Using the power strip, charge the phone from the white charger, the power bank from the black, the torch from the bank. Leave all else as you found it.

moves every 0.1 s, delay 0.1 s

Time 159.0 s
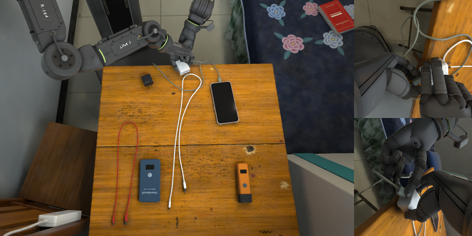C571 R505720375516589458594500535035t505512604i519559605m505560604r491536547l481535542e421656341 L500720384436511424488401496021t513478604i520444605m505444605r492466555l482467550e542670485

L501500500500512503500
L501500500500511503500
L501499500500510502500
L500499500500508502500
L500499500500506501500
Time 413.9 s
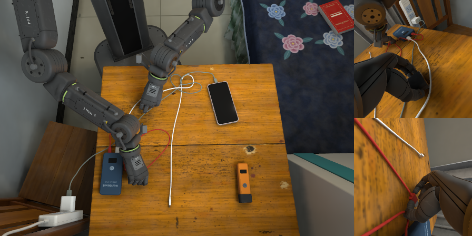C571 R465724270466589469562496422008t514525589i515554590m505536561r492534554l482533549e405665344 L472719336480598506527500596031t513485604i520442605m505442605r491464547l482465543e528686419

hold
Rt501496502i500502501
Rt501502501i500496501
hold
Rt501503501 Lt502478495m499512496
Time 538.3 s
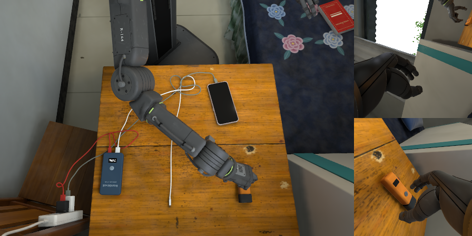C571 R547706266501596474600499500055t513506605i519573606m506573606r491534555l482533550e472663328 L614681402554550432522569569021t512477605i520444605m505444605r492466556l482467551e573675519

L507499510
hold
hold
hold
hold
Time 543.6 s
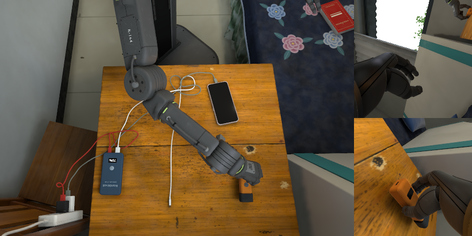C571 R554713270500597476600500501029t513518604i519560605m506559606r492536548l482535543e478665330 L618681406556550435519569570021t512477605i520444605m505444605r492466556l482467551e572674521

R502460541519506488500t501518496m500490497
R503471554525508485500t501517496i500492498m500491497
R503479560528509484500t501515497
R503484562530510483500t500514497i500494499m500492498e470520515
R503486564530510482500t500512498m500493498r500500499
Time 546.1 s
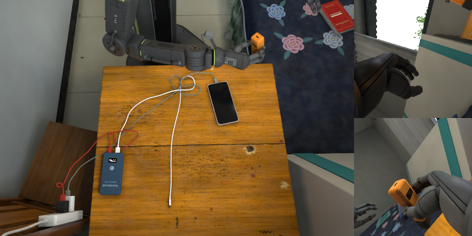C571 R564681368581506558558481421030t513516604i520559605m506559605r491536547l482535543e448699390 L618681406556550435519569570021t512477605i520444605m505444605r492466556l482467551e572674521

R499500500t501517497i499494499m499492498
Rt502521495i499491498m499489496
Rt501517496i499492498m500490497
Rt501513497i500494498m500492497
Rt501508498i500497499m500495498 B500500499
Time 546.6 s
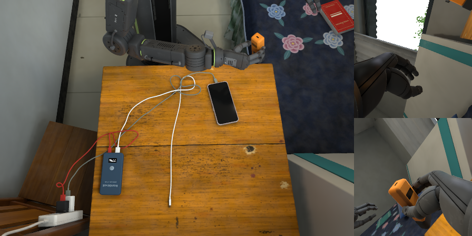C571 R564681368581506558558480421029t513518604i519559605m505559606r491536547l482535543e449699390 L618681406556550435519569570021t512477605i520444605m505444605r492466556l482467551e572674521

Rt501507499l500500501 B500500495
Rt501510499r500500501 B500499489
Rt501516497i499494499m500493498 B500499482
Rt502522494i499491498m500490497 B500499476
Rt502520495r500500499 B500499471
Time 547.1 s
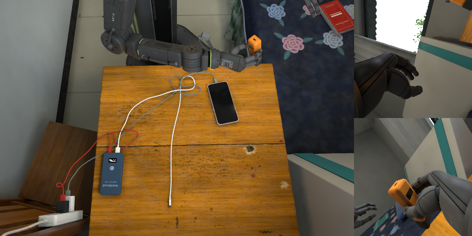C571 R561681365584506554554480418029t513517605i519559605m506559605r491536548l482535544e447699392 L616681401554550432522569569021t512477605i520444605m505444605r492466556l482467551e574674518

Rt501517496i500493499m499491497l500500499 B500499465
Rt501514497i500494499m499492498 B501498459
Rt501511498i500495499m499493498 B501498454
Rt501509498i499496499m500495498 B500498450
Rt501507499i499497500m500495499l501500501 B500498445
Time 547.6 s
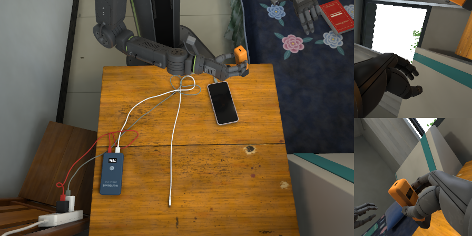C571 R550681356590506543543480412029t513517605i520559605m505559606r491536547l481535543e439699398 L609681385544550426530569565021t512477605i520444605m505444605r492466556l482467551e583674505

Rt501506499i500498500m500496499r500500501 B500497440
Rt501510498i500496499m500495498 B501497436
Rm500495498 B501497432
Rt500509498i500497499 B500497429
R499499501t501513497i500496499m500494498 B500497426
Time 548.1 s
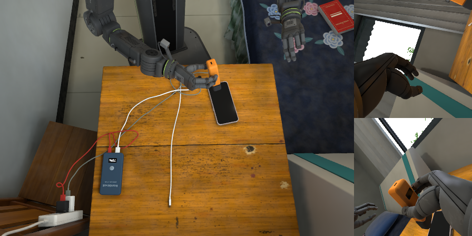C571 R524681344598506518519481404030t513517604i519559605m506559605r491536548l482535544e429699411 L589681356524550417546569555021t512477605i520444605m505444605r492466556l482467551e594674482

Rt501518496i499493499m500491498r500500499 B500497423
Rt502522494i499490498m499489496 B501497420
Rt502522494l500500499 B501497418
Rt502519495i499491498m499490496r500501499 B500497417
Rt501517496i499492498m500491497 B500497416
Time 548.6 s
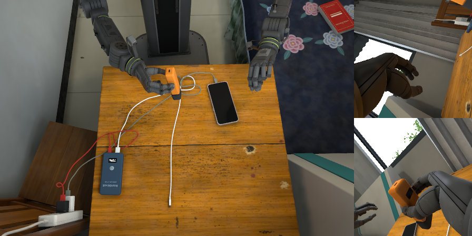C571 R495681338599506491493480402029t513518604i519559605m505559605r491536548l482535543e421698430 L561681332501550414559569541021t512477605i520444605m505444605r492466556l482467551e600674449

Rt501515497i500494499m500492498 B501496416
Rt501512498i500495499m500493498 B501496415
Rt501510498i500496499m500494498 B500496415
Rt501508499i500497500m500495499 B500497416
Rt501507499i500498500m500496499r500499501l500500501 B501497418
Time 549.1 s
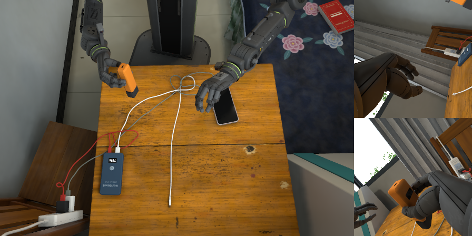C571 R457681343590506457459481411030t513517604i520559605m506559605r491536547l482535543e419698452 L516681315471550419570569518021t512477605i520444605m505444605r492466556l482467551e594674414

B501497419
Rt500507499r500499502l501500502 B500497420
Rt500505499m500497499l501499502 B500497423
Ri500498499r500500502 B501497426
Rl500499501 B501497429
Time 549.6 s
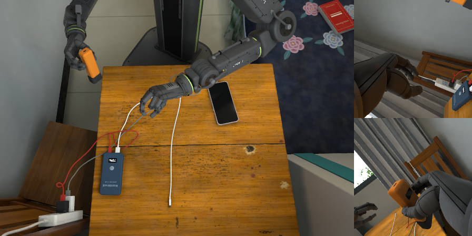C571 R427681357573506432434480427031t513516604i520559606m506559606r492535549l482534545e424698473 L475681313448550431572569496021t512477605i520444605m505444605r492466556l482467551e579674383

Rt501509499i500498499m500496499r500500501 B500497432
Rt502515497i499495499m500494498 B500497436
Rt502521495i499492498m499490497r500500499l500501499 B500497440
Rt502523494i499490498m499489496r500501498 B501498445
Rt502521495i499491498l501501498 B501498449
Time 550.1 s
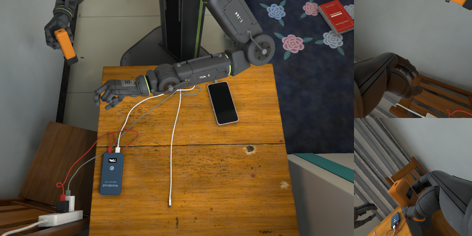C571 R407681375554506416418480446029t513517604i519559605m505559606r492535550l482534545e433698489 L443681320432550446569569478021t512477605i520444605m505444605r492466556l482467551e560674363

Rt502518495m500490496r500501498l500501498 B500498454
Rt502516496i499493498m500491497 B500498460
Rt501513498i500494499m500493498 B500499466
Rt501511498i500496499m500494498 B500499471
B500499476
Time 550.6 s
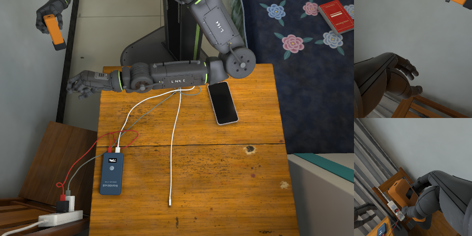C571 R396681389541506409411480459029t513517605i519559605m506559605r492536547l481535543e440698497 L423681329425550457565569468021t512477605i520444605m505444605r492466556l482467551e545674352

Rt501510498m500495498 B500499482
Ri500497500m500495499 B500500488
Rt501512498i500496500
Rt501515497i499494499m499493498
Rt501513498
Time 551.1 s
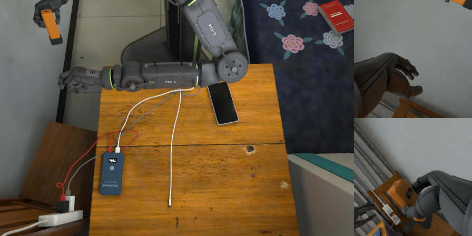C571 R394681393536506407409480463030t513517604i520560606m506559606r492536547l481535543e444698500 L418681332423550461563569465021t512477605i520444605m505444605r492466556l482467551e539674349

Rt501510498i500495499m500493498
Rt501508498i500496499m500495498
Rt500507499i500497500
Rm500496499r500499501l501499501
Rt501513498i500496499m500495499
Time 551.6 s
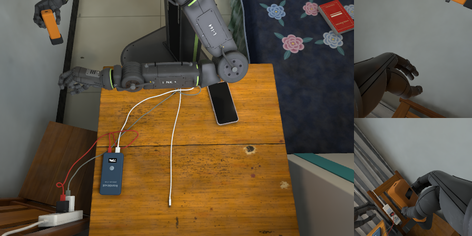C571 R394681393536506407409480463030t513516604i520559606m506559605r492536547l481535543e443698500 L418681332423550461563569465021t512477605i520444605m505444605r492466556l482467551e540674349

Ri500495498m500494498
Rt501511498i500496499r500501499l500501500
Rt501509498m500495498l500501499
Rt501510498m500494498
Rt501512498
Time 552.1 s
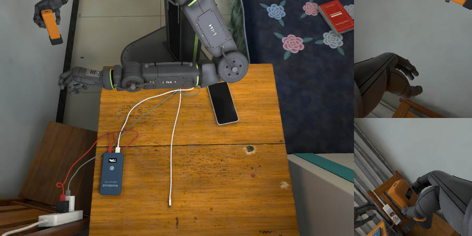C571 R394681393536506407409480463030t513517604i520559605m506559605r492536547l482535543e443698500 L418681332423550461563569465021t512477605i520444605m505444605r492466556l482467551e540674349

Rt502514497i499495499
L501500500499501500500
Rt502513498 L503500495496505499500
Rt501512498 L506501490492510497500
L509503483487515496500
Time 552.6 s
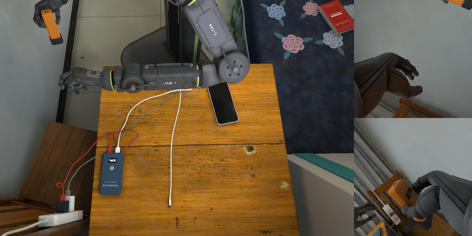C571 R394681393536506407409480463029t513517604i519559605m506559605r492536547l482535543e443699500 L418681332422550462562569463021t512477605i520444605m505444605r492466556l482467551e540673347

L512504478483520495500
Rt501511498i500496499 L513505474481523494500
Rt501510498m499495499 L513504472479525493500
L514504471478526493500
Rt501511498 L515503470477526493500
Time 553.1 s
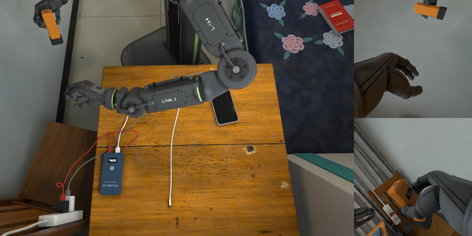C571 R394681393536506407409480463030t513517605i520559605m506559605r492536547l482535543e443698500 L422683322416548474551551430021t512477605i520444605m505444605r492466556l482467551e538644327

Rt501512498i499495499m500494498 L516504470477526492500
Rm500493498 L517505470477526492500
L518506469477526491500
L520508468477525492500
Ri500495499m500494498 L523508466475524493500
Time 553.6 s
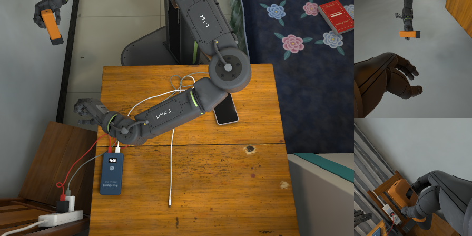C571 R394681393536506407409480463030t513517605i519559605m506559605r492536547l482535543e443698500 L429685310414549490523520405021t512477605i520444605m505444605r492466556l482467551e531636321

L526509464474523495500
L528509462473523497500
Rt500511498i500496499 L529509462474522498500
Rt500510498 L528508465476520499500e488504496
L525507468477519499500e487494493
